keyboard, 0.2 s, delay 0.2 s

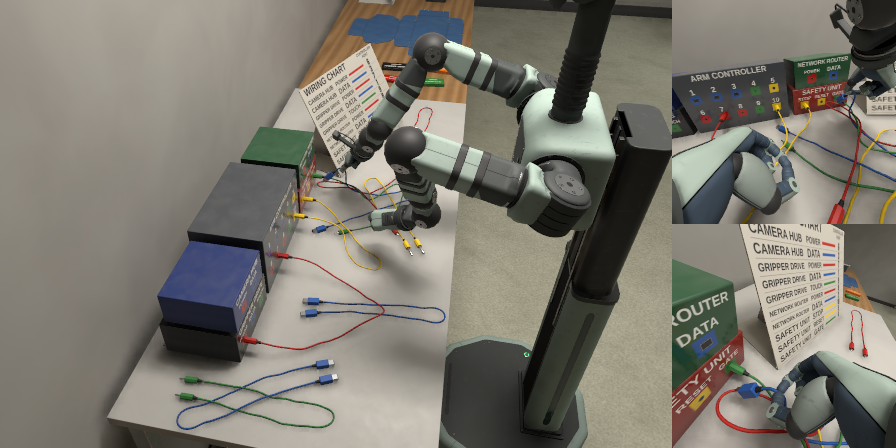R 8 980 1404, -54 84 -4, 27 21 94, 0, tips 15 30 91, 16 42 92, 6 38 53, -8 36 47. L 113 990 1178, 1 75 66, 100 -1 -1, 0, tips 14 -33 90, 16 -42 91, 6 -36 58, -8 -35 51. Base. Camera 1867, -1 65 76, 100 1 0

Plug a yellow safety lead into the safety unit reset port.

L> a1 f7 w30
